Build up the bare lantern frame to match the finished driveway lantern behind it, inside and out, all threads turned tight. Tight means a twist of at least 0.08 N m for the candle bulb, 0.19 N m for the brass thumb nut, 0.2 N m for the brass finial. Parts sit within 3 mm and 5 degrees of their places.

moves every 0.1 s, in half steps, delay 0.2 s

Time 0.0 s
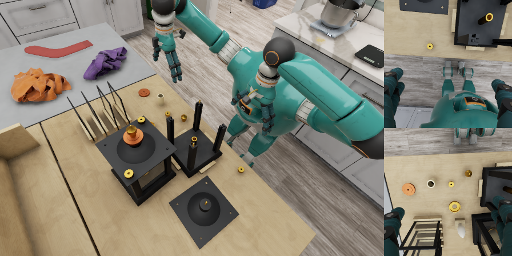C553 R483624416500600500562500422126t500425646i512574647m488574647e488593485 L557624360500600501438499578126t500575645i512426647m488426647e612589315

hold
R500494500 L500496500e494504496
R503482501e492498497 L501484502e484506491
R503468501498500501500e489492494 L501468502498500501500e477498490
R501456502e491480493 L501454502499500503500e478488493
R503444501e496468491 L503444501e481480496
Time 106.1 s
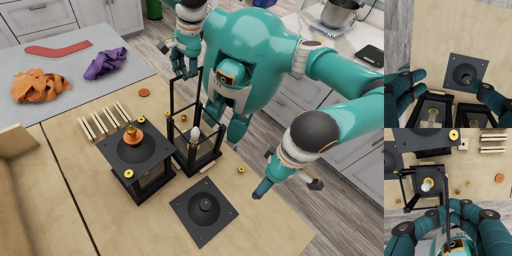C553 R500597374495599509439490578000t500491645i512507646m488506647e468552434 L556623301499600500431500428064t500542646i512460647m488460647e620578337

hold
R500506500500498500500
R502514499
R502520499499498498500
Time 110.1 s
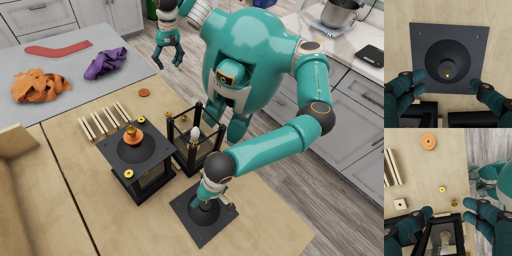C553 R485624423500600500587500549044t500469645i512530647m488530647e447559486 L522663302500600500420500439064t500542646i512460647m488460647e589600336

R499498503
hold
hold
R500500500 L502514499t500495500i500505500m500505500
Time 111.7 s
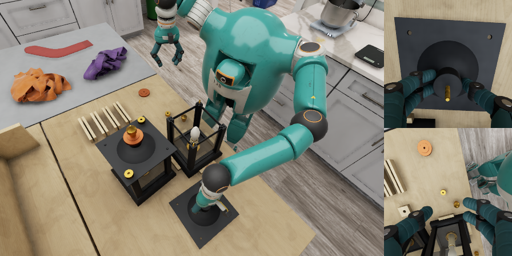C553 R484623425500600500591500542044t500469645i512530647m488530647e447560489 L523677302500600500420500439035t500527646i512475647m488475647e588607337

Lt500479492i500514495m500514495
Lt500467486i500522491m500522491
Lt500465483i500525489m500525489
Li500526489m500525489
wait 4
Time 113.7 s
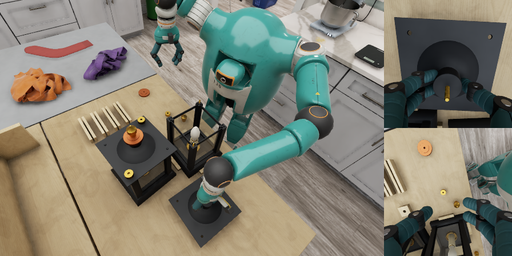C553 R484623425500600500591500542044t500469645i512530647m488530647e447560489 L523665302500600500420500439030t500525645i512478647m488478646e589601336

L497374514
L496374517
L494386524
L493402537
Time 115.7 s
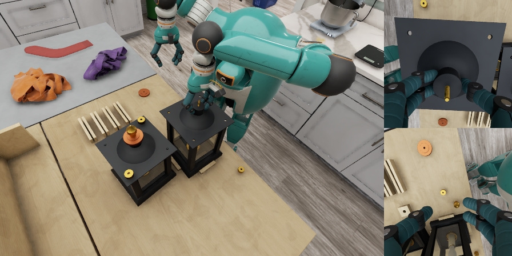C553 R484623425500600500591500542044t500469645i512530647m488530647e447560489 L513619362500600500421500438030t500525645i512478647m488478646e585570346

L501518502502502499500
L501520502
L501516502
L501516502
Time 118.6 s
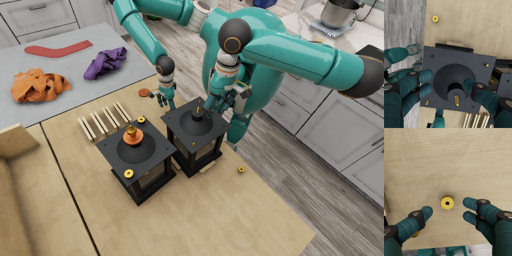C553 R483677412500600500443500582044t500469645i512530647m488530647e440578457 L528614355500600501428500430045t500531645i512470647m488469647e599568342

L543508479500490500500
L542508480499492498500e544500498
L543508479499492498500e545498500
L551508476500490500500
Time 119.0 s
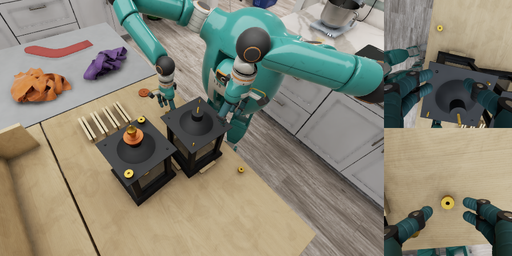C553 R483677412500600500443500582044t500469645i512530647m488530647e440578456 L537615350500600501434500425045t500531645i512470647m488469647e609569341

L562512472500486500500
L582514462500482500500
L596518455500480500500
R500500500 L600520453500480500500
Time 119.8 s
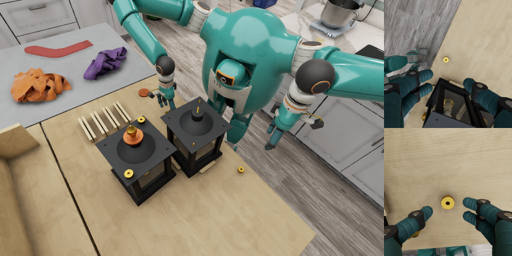C553 R483677411500600500443500582044t500469645i512530647m488530647e440578457 L569622335499600500453500412045t500531645i512470647m488469647e641575344

L512502493500498500500
hold
hold
hold
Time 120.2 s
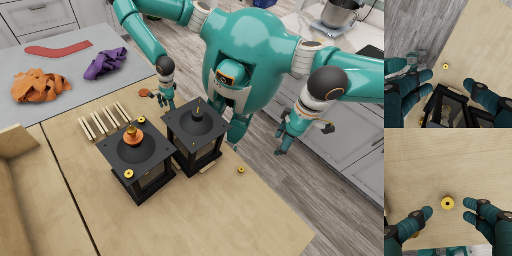C553 R483677412500600500443500582044t500469645i512530647m488530647e440578457 L574623332499600500456500410045t500531645i512470647m488469647e647576346

hold
hold
hold
L498502501
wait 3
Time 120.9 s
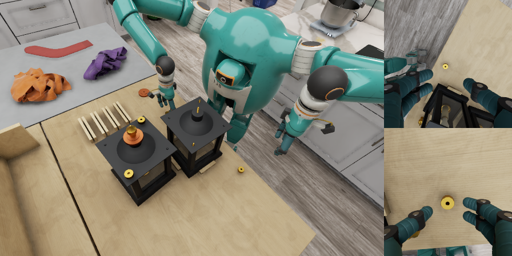C553 R483677411500600500443500582044t500469645i512530647m488530647e440578457 L574623332499600500456500410045t500531645i512470647m488469647e647576346

R502514499t500504500i500495500m500495500
R504528499499500498500
R504536499t500504500i500495500m500495500
R502534499t500504500i500495500m500495500
R501524502t500504500i500495500m500495500e503510486
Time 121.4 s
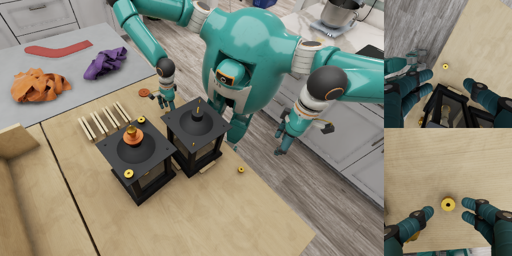C553 R483680411500600500443500582039t500471645i512527647m488527647e439580455 L574623332499600500456500410045t500531645i512470647m488469647e647576346

R501514502t500504500i500495500m500495500
Rt500504500i500495500m500495500
Rt500504500i500495500m500495500
Rt500504500i500495500m500495500
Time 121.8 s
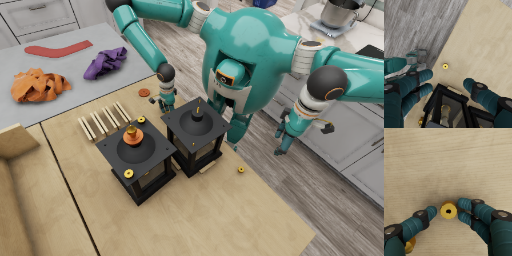C553 R484685411501600500443500582029t500476645i512521646m488522647e439583453 L574623332499600500456500410045t500531645i512470647m488469647e647576346

Rt500504500i500495500m500495500
Rt500504500i500495500m500495500
Rt500499500i500501500m500498500
Rt500507498i500494498m500494498
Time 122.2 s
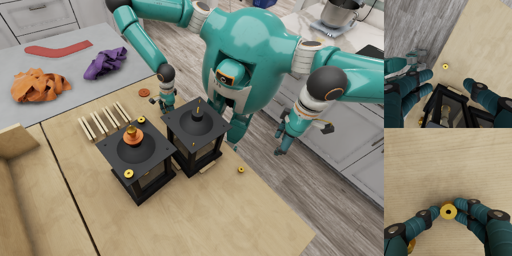C553 R484685411501600500443500582020t500480645i512517647m488517647e439583452 L574623332499600500456500410045t500531645i512470647m488469647e647576346

Rt500515494i500488495m500489495
Rt500519492i500486494m500487494
R500494500
R500486500500498500500i500486495m500487495
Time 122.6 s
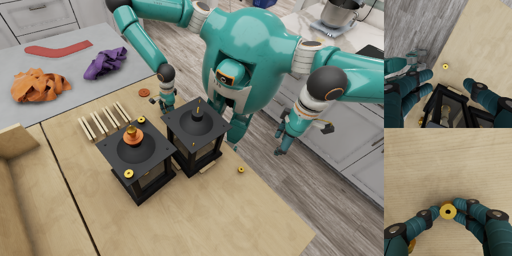C553 R484685411501600500443500582017t500481645i512515647m488515647e439583452 L574623332499600500456500410045t500531645i512470647m488469647e647576346

R501472497500492500500t500514495i500488496m500490497
R507456495500482500500
R518434487500452500500
R528420479500422500500m500489496
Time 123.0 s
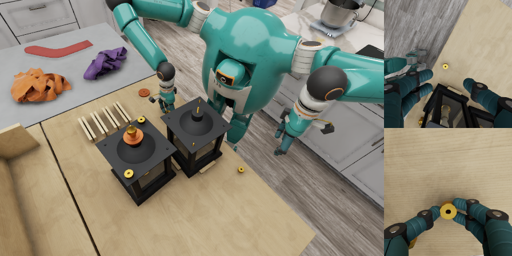C553 R484682411501600500441500581016t500482645i512515646m488514646e439581454 L574623332499600500456500410045t500531645i512470647m488469647e647576346

R535412474500406500500t500516494i500486495m500488495e523450493
R537408473500402500500t500518492i500484493m500486494
R538404471500398500500t500520491i500482492m500485493
R537410473500398500500i500482493
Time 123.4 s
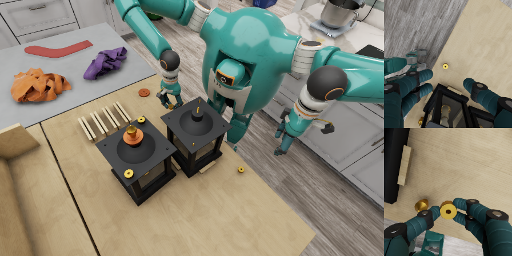C553 R489666407501600500409500542016t500482645i512516647m488514647e443572454 L574623332499600500456500410045t500531645i512470647m488469647e647576346

R537412473500396500500i500483493m500485494e521468488 L500500500
R537418473500398500500e521472483
R537426473500398500500e519482478
R537434473500398500500e519490471
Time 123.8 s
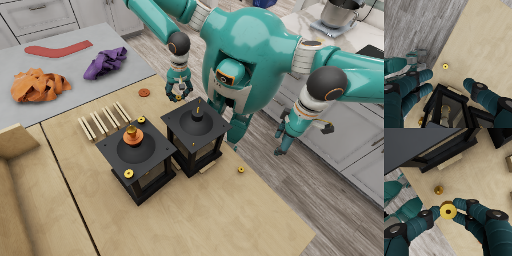C553 R497646401500600500405500468015t500482645i512515646m488513646e447565452 L574623332499600500456500410045t500531645i512470647m488469647e647576346

R537444473500398500500e518496468
R537454473500396500500e519498465
R537468473500396500500e519504461
R537476473500400500500e518508459
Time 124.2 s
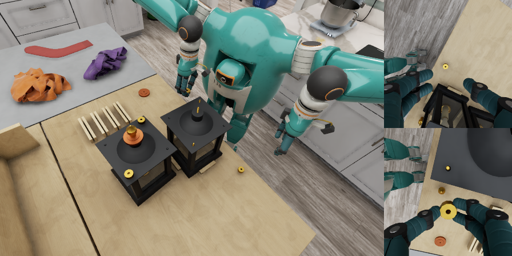C553 R505631396500600500454500411015t500482645i512515646m488514646e451562446 L574623333499600500456500410045t500531645i512470647m488469647e647576346

R533484475500406500500e517512459
R528488479500418500500e514514465
R520494486500442500500e510512475
R514502492500464500500e507508485
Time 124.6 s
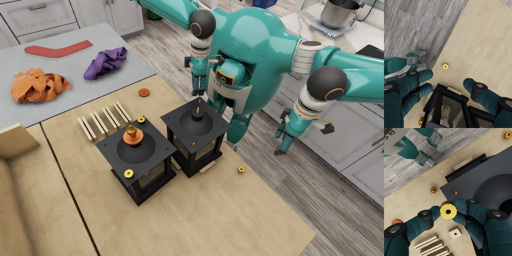C553 R512626390500600501526501403015t500482645i512515646m488514646e455563437 L574623332499600500456500410045t500531645i512470647m488469647e647576346

R505510496500484500500
R501506497
Rt500514494i500487495m500490496
R500502500t500514495
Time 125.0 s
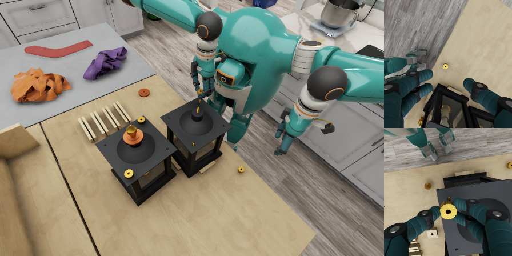C553 R516625388500600500554501416015t500482645i512515646m488514646e457565433 L574623333499600500456500410045t500531645i512470647m488469647e647575346

hold
hold
R500516500499486496500
R499530498498476494500
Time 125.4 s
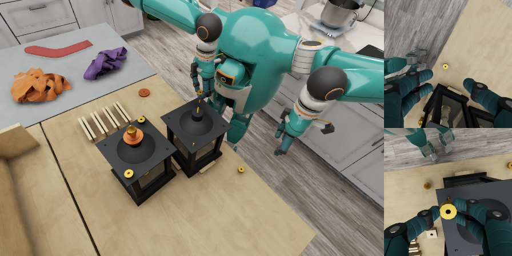C553 R516626388500600500554500416016t500481645i512515646m488514646e457566433 L574623332499600500456500410045t500531645i512470647m488469647e647576346

R499530498500480496500
R500522500
R500518500
R500516500500504500500
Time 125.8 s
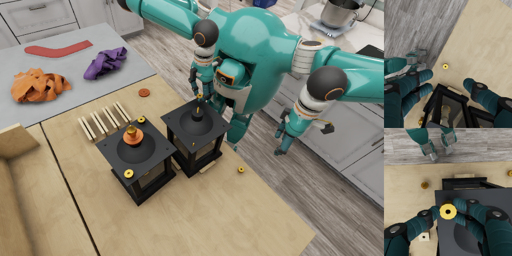C553 R515631387503600500564498423016t500481645i512515646m488514646e455570432 L574623332499600500456500410045t500531645i512470647m488469647e647576346

R498510501500526500500
R499502503500554500500e503484507
R499502503500586500500t500516493i500486494m500489496
R499502503500608500500t500518492i500484493m500488495e507470512
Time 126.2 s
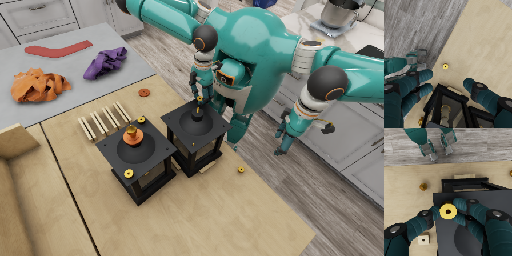C553 R516634387503600500558498419015t500482645i512515646m488514646e455571432 L574623332499600500456500410045t500531645i512470647m488469647e647575346

R499502503500616500500t500520491i500482493m500486495
R499502503500618500500e513466512
R499502503502620499500
R500502500501620497500e519466510
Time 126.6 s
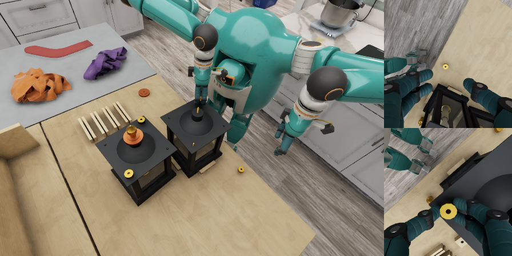C553 R516634387502600498490498401015t500482645i512515646m488514646e456565434 L574623333499600500456500410045t500531645i512470647m488469647e647576346

R500502500500618500500
R500502500500620500500
R500502500500618500500e524468506
R500502500502618499500
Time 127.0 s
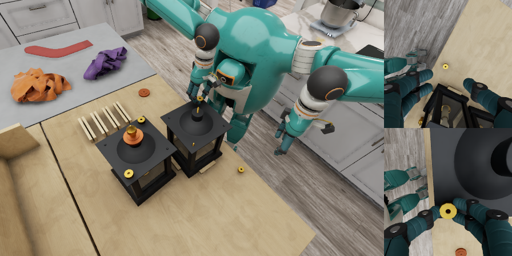C553 R516634388500600497416499445015t500482645i512515646m488513646e461558436 L574623333499600500456500410045t500531645i512470647m488469647e647576346

R499502498500618500500e531462508
R497502499499620498500
R497502499500618500500
R497502499502620499500e536466505
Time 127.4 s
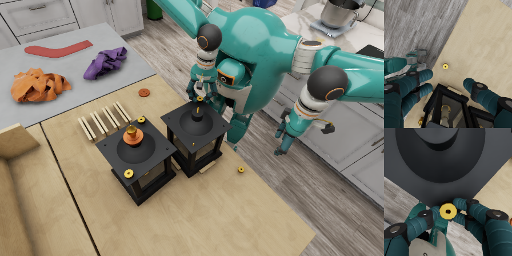C553 R516634388498600498404499529015t500482645i512515646m488513646e466551437 L574623332499600500456500410045t500531645i512470647m488469647e647575346

R497502497500620500500
R497502497500618500500
R495502498500618500500e537470507
R495502498500618500500
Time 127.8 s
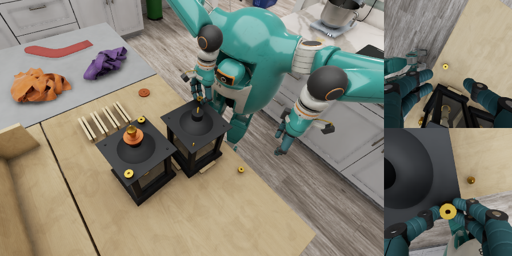C553 R517634387498600500462499593015t500482645i512515646m488513646e474544438 L574623332499600500456500410045t500531645i512470647m488469647e647575346

R495502498500614500500e544468509
R493502498499614498500
R494500500499614498500e521484511
R494502500502612499500e503498503
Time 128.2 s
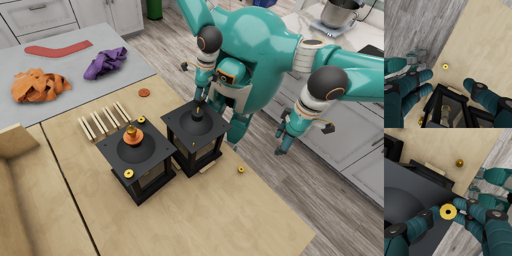C553 R517634387499600502546499589015t500482645i512515646m488513646e482538439 L574623333499600500456500410045t500531645i512470647m488469647e647575346

R494502500502612499500e497500503
R494500500500612500500i500483493m500485493e505494507
R494502502500598500500e489502504
R496502501500578500500e478512498
